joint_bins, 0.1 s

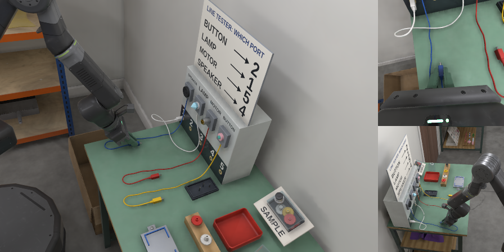R joints 54 54 91 83 8 -95, 405 -442 781, 44 -37 -82, -64 -77 0, 12. Torso joints 449. Base. Camera -249 -947 1635, 67 31 -67, 51 -85 13

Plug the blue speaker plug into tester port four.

127 126 128 116 128 141 0 128 128 128 128
